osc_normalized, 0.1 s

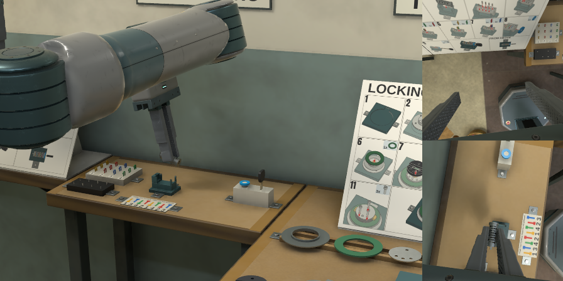R 715 -143 81, -2 -21 -98, -100 8 0, 16. L 613 272 306, 0 0 -100, 0 -100 0, 128. Camera -634 -755 590, 89 34 -31, 35 -94 -2

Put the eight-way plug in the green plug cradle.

[-0.027, 0.012, -0.035, -0.097, 0.006, 0.000, 1.00, 0.000, 0.000, 0.000, 0.000, 0.000, 0.000, -1.00]
